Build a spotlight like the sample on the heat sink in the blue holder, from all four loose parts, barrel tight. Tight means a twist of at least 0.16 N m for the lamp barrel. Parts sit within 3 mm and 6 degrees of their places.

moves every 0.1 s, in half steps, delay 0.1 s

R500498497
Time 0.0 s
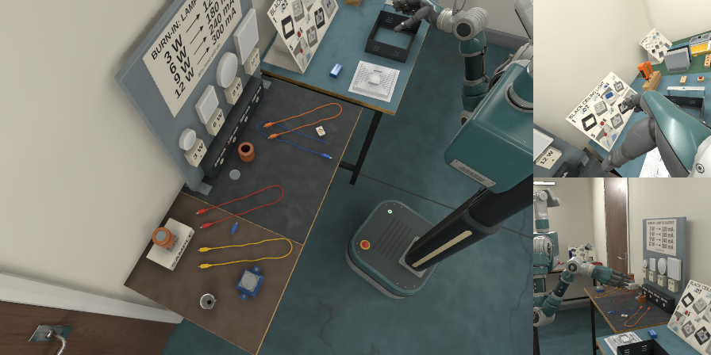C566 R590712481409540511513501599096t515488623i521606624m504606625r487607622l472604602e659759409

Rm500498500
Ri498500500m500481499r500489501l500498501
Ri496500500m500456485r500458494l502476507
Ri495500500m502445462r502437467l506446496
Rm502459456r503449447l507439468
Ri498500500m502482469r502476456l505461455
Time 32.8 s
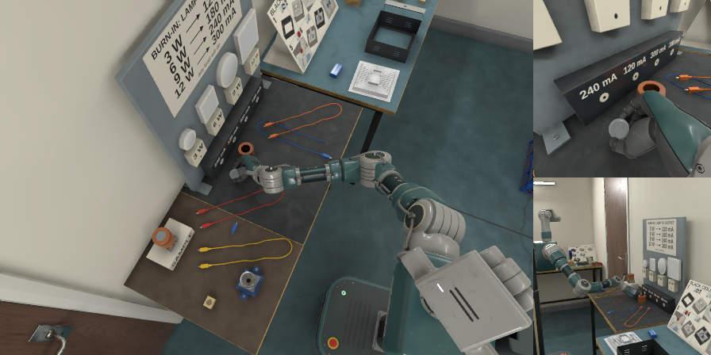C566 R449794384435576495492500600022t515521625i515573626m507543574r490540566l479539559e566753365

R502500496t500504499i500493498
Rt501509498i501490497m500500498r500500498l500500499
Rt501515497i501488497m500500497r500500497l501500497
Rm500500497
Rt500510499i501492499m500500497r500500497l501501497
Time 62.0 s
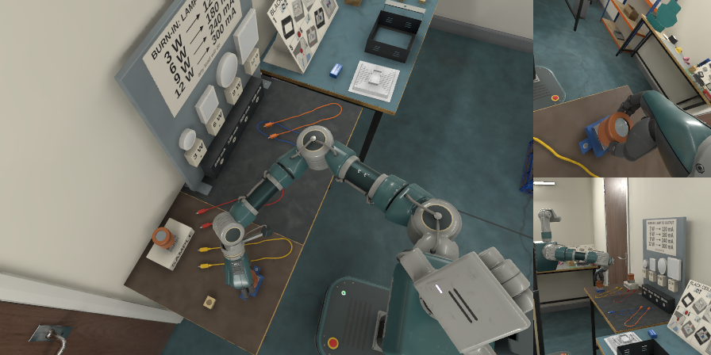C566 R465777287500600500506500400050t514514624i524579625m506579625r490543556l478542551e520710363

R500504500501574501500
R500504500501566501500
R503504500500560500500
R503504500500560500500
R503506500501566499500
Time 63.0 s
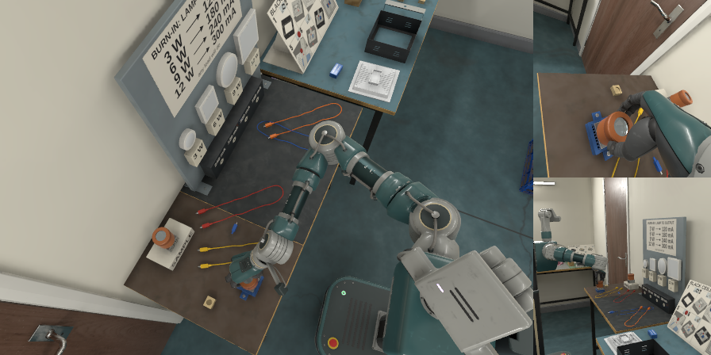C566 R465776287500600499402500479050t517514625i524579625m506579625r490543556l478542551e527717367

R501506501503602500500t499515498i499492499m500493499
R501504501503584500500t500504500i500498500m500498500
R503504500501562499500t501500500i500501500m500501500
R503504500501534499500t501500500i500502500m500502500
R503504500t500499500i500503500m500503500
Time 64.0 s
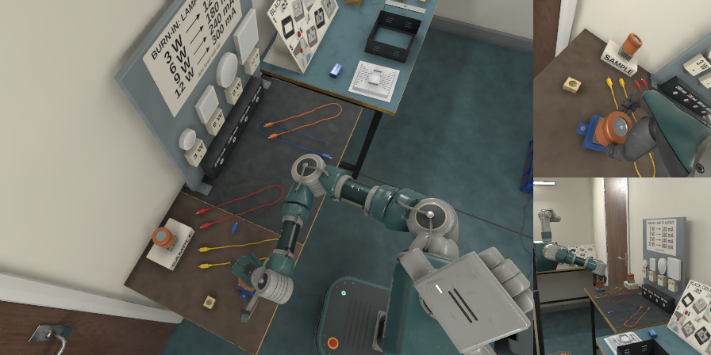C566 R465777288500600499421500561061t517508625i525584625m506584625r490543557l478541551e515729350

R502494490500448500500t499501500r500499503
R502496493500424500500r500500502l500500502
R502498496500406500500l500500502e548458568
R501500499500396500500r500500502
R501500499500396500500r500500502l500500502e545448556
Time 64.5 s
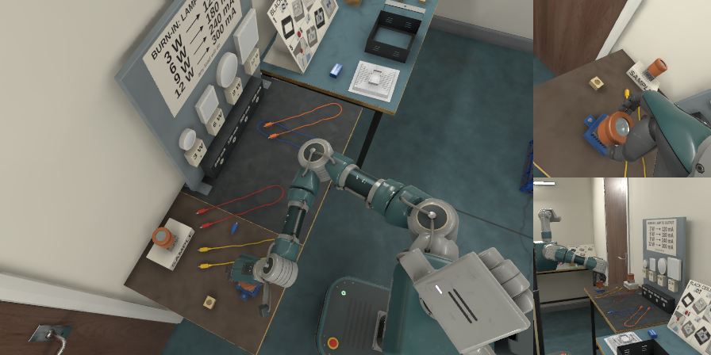C566 R465777286501600500401501512064t515507625i524586625m506586625r490541563l478539557e521721361

R501498499499406501500
R500496497497416500500r500499501e512442522
R502498496497422500500r500499501
R499498499497430500500
R500498500497434500500
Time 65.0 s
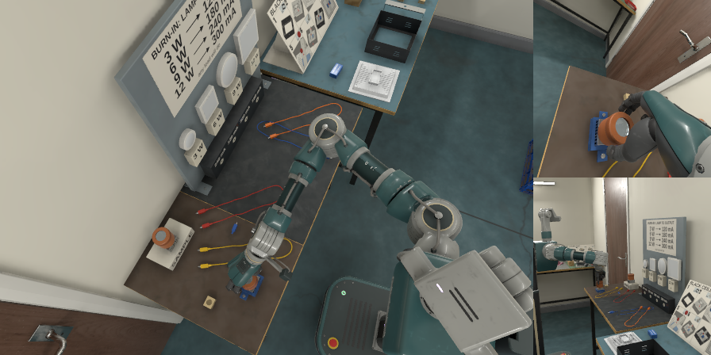C566 R465777286500600500426501433064t515507625i524586625m506586625r490540566l478539559e527707369

R501498499499436501500
R500498497500430500500e490540487
R502498496500422500500e489574477
R503500497499416499500
R503500500500406500500
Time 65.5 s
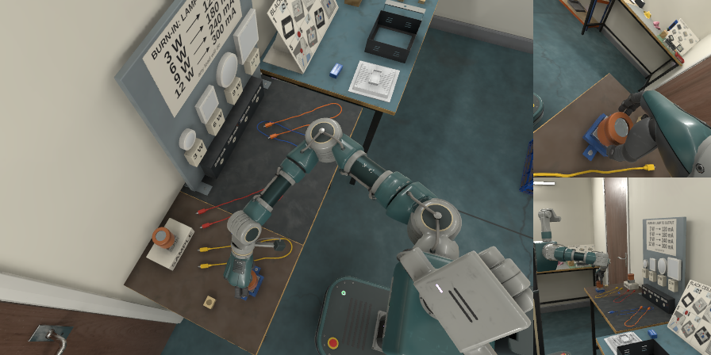C566 R465776287500600500482500402064t515507625i524586625m506586625r490540566l478539559e524713366

R500500497500398500500t500503500i500495500m500495500
R500500497500396500500t500504500
R500500497500394500500i500494500m500495500
R500498497501394501500t500504500i500495500m500495500e440486419
R500498497501404501500t500499500i500495500m500495500
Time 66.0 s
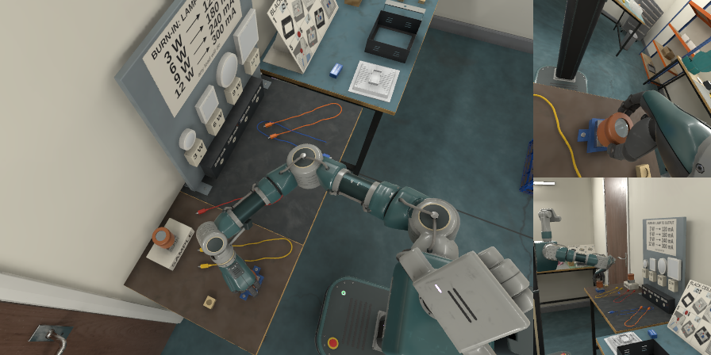C566 R465777287500600499568499427056t515510625i524581625m506581625r490540566l478539559e510717349

R501498499503428500500i500495500m500495500
R500500500504460502500t499503500i500499500m500499500
R500500500504502502500t500513499i500497500m500497499r500501498l501500499
R500500500503542500500t500521497i499493499m500494498r500500497l501500497e512498524
R501502501500576500500t501522497i499491499m500491498
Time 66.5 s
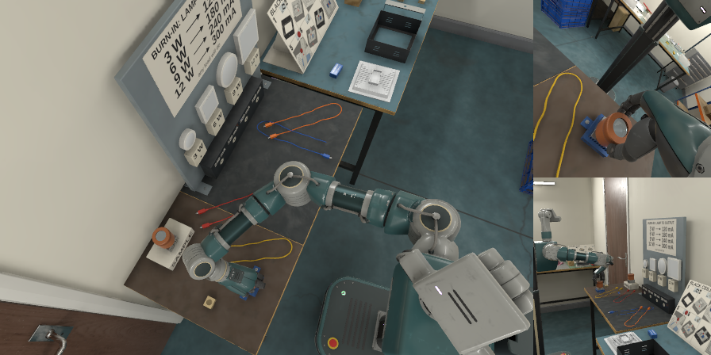C566 R465776287500600499595500468053t515511625i524578625m506578626r490540566l478539559e503715339

R503502500501596501500t502522496i499488498m500488497r500500497
R504502499501604501500t502521497r500500497l501500498e560514578
R504502499500606500500t504521497l501501498
R503502500500606500500r500500497l500501498e565498571
R503502500500602500500
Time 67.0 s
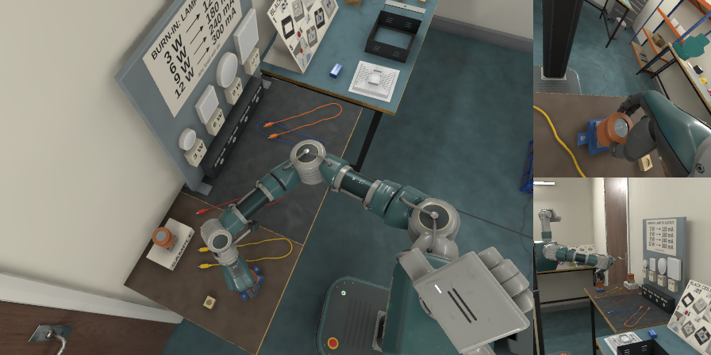C566 R465777287500600500539500408050t513513624i524577625m506578625r491540561l479540555e516717357

R503502500500594500500t505522497r500501497l500500498
R504504499500588500500
R504504499501582501500l500501498
R504504499503576500500r499501498
R504504499501574499500
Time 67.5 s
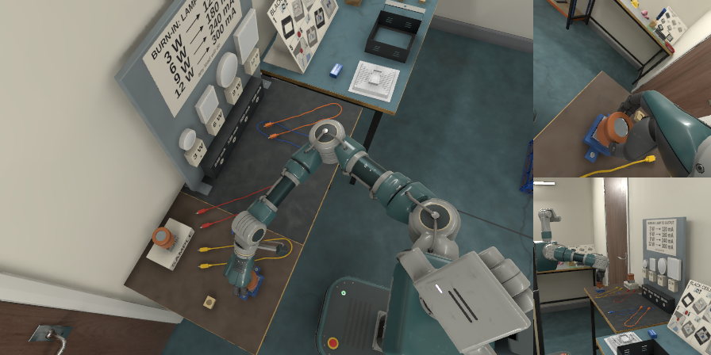C566 R465777287500600499455499411050t514513624i524578625m506578625r491541558l479541552e528714369

R506504497501576499500e511530500
R506504497501580501500t504521497r500502499l500501499
R504504496501586501500
R504504496501594499500
R503504494501602499500e459546448
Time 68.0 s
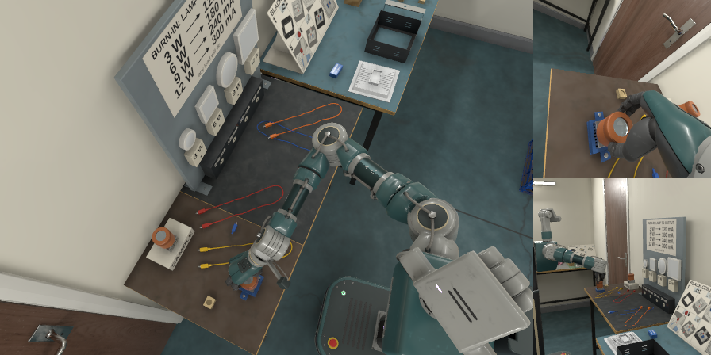C566 R465776287500600499407500463050t515513625i525578625m506578625r490543556l478542551e530721368

R503504494503606500500
R504502493503600500500t502513499i499493500m500493499
R504502493501584499500t500502500i500499500m500499500e458538432
R503502494501560499500t500499500i500501500m500501500e469522450
R503502494503530500500t500499500i500501500m500501500
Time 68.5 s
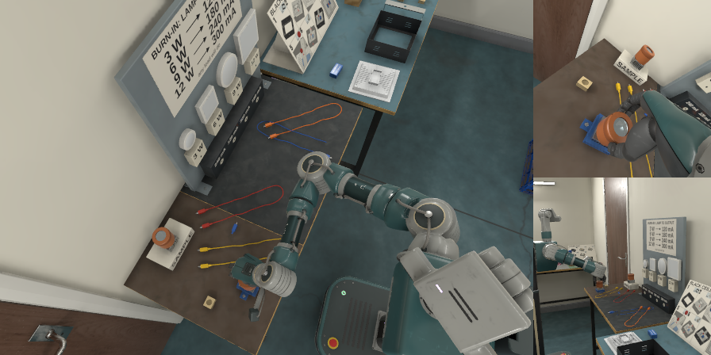C566 R464776287500600499413501550051t515512625i525578625m506579625r490543555l478542551e519732352

Rt501498500i500502500m500501500
R503500497500502500500t501497500i500502500m500502500
Rt500495500i500506500m500506500r500498502l500498502
Rt500497500i499506500m500506500r500499504l500499502
R500500497500494500500i499504500m500504500r500498507l501498505
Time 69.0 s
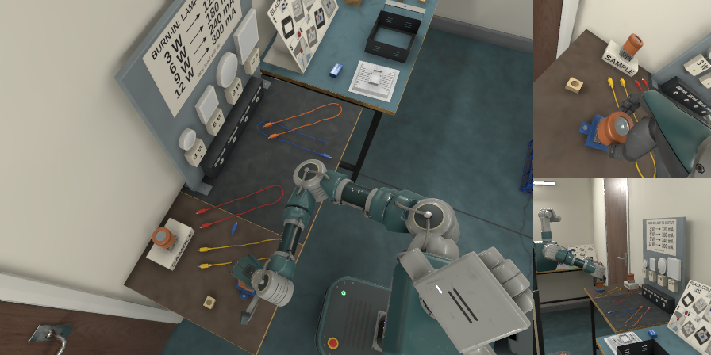C566 R465777286500600499421500561059t515509625i525583625m507583625r490543556l478542551e517734348

R500498497500470500500i499501500m500501500r500499506l501499503
R501498499500442500500m500499500r500499503l501498504
R503498500500418500500r500500502l501498503e538462563
R501500499500402500500r500500502
R501498499499396501500l500500502e551450568
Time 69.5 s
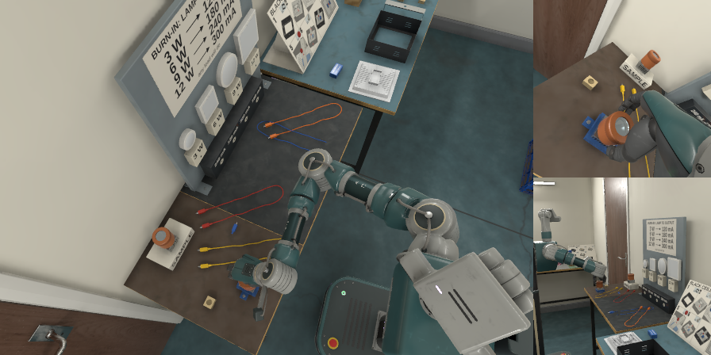C566 R465777286501600500404501526064t515507625i524586625m507586625r490541563l479539557e522729357

R501498499499398501500r500500502
R501498499499406501500e526440542
R500498497497414500500l500501501
R500496497497420500500
R501498499499426501500
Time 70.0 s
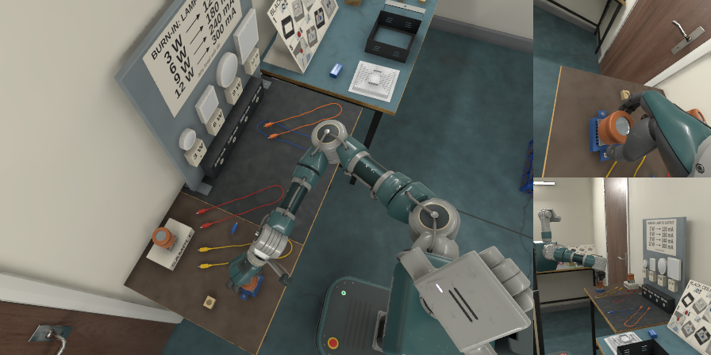C566 R465777286501600500420501441064t515507625i524586625m507586625r490541566l479539559e529715369

R500498500499430501500
R500498497499428499500
R500498497499424499500
R502498496499418501500
R503498497499410501500
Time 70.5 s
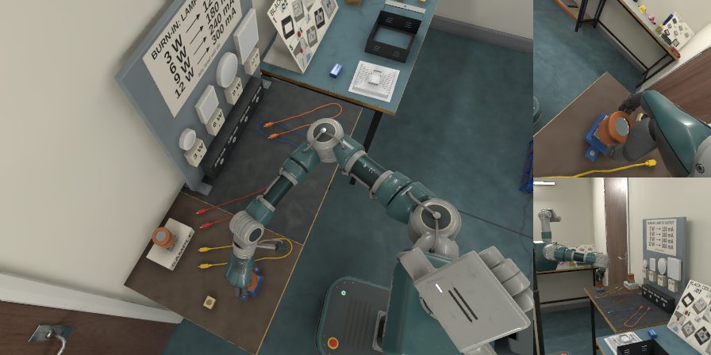C566 R465777287500600500475500403064t515507625i524586625m507586625r490541566l479539560e525712367

R501498499500400500500t500502500i500498500m500498500
R500500497500396500500t500504500i500495500m500495500
R502500496500396500500t500504500m500495500e434500422
R502500496501394501500t500504500i500495500m500495500
R500500497501398501500t500504500i500495500m500495500e443484419
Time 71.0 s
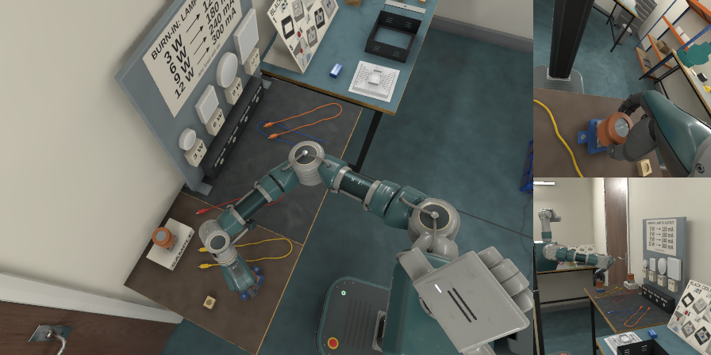C566 R465777287500600499562499421057t515510625i524582625m507582625r490541566l479539560e511716351

R501500499503418500500t500499500i500495500m500495500
R501498499503444500500i500495500m500495500
R501500501503486500500t499506499i500498499m500498499
R500500500503526500500t500516498i500495499m500496498r500500497l500500497
R501502501503564500500t501524497i499492499m500493498l501500497e526508542
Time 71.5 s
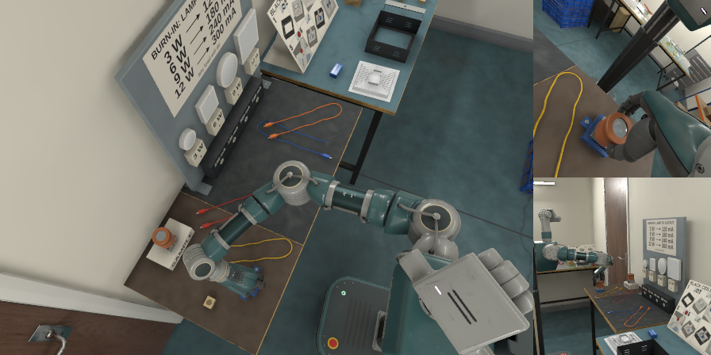C566 R465777287500600499596499470053t515509624i524578625m506577626r490541566l479539560e503714339

R503500500501590499500t503521497i499491499m499491498
R503500500500602500500t504522497i499488499m499489498r500500497l501501498e553508576
R504502499500606500500t504521497l500500498
R504502499500606500500r500500497l500500498
R504502499500604500500r500500497l500500498e563494567
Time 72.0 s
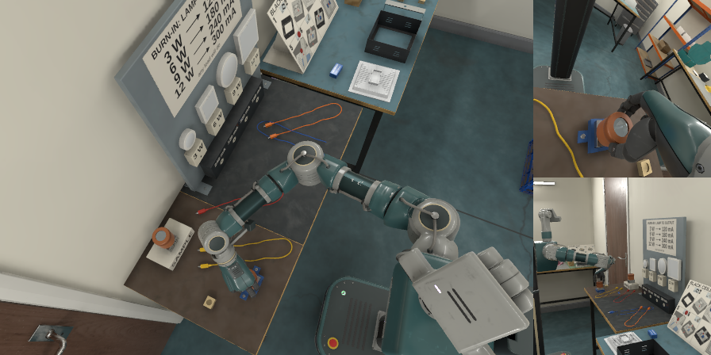C566 R465777287500600500546500411050t514513624i524578625m506577625r490541561l479540556e514716355

R504502499500596500500
R504502499500586500500t505522497r500501497l500501498
R504504499501580501500
R504504499503576500500e531510521
R504504499501576499500t504521497i498488498r499501499l500501498e528532512
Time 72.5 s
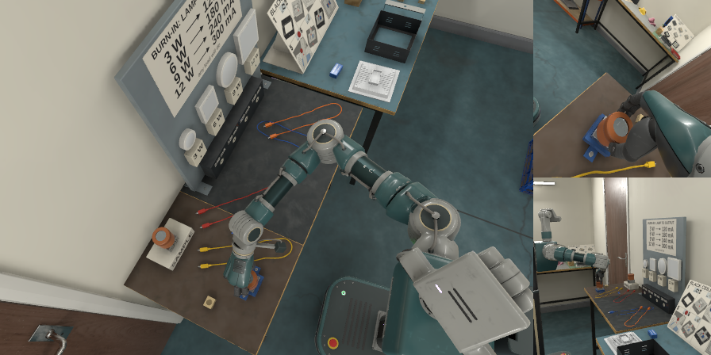C566 R465777287500600500463500407050t515513624i524578626m506577625r491541557l479541553e527712368

R504504499500578500500
R506506497501580501500
R504504496501582499500r500501499
R504504496501590499500
R503504494501598499500
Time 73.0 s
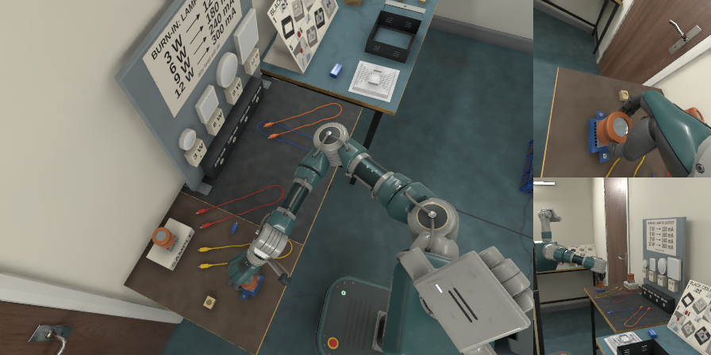C566 R465777287500600499411500455050t515513624i523578625m505577625r490542556l478542551e531721368

R504504493501604501500
R504504493503604500500t503518498i499489499m501491498e448546428
R504502493501592499500t501508499i500496499m500496499e451536428
R503502494501576499500t500499500i500501500m500501500e462532437
R503502494501546499500t500499500i500501500
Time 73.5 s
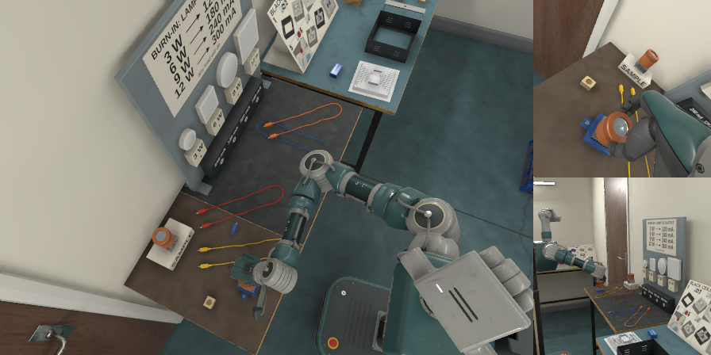C566 R465777287500600499410500543050t515513624i523579626m506578625r490543556l478542551e520733353

R503502494501518499500t501498500i500502500m500501500
Rt501498500i500502500m500501500
Rt501496500i500504500m500504500r500500501
Rt500496500i500505500m500507500r500497503l500499501
R502498496501482501500m500507500r500498506l500498505
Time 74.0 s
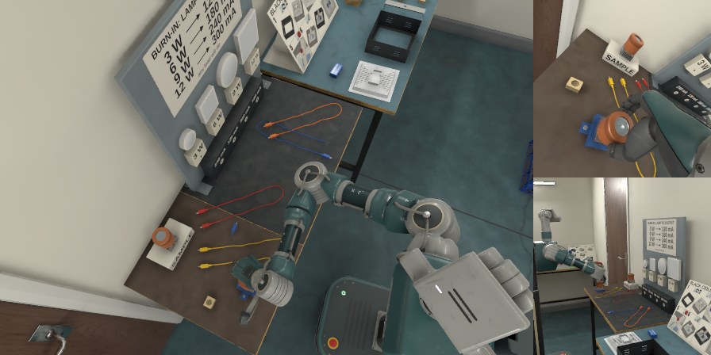C566 R465777286500600499421501561057t516509624i523582625m506581625r490543556l478542551e517736348

R500498497501456501500t499499500m501503500r500499504l500499504
R501498499500430500500r500500503l501499506
R503498500499410499500r500500502e545456573
R501498499500398500500m500499500r500500502l501499504
R501498499499396501500r500500502l500500502
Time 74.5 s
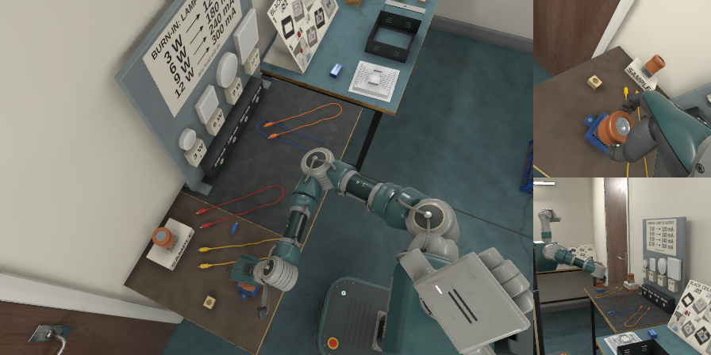C566 R465777286501600500402501517065t515507624i523586625m507587625r490540562l479539557e523730358

R501498499497402500500r500500502e534448548
R501498499497410500500r500500502e515432536
R500498497497416500500r500500502
R499496499499422501500
R499496499499426501500
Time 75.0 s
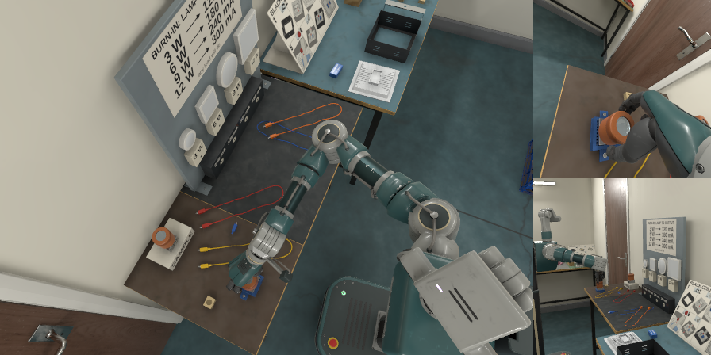C566 R466777286501600501424501435064t515507624i523586625m506586625r490540565l479539559e530715370

R501498499497428500500
R501498499497424500500
R503498497499420499500e472528471
R502498496500414500500
R502500496499404501500
